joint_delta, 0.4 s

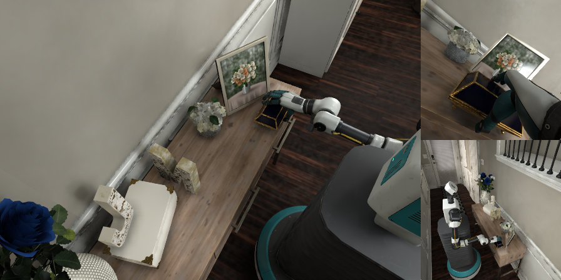R joints -13 13 109 16 -24 -4, 465 -271 832, 54 6 -84, 83 8 55, 96, tips 15 -17 120, 21 105 124, 4 110 123, -13 111 119, -28 108 100. Torso joints 380. Base. Camera 222 442 1798, 34 -39 -86, -81 -58 -6

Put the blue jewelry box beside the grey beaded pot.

R500500500500500501496t500505502i500497501m500479502r500479502l501490506 B500500500
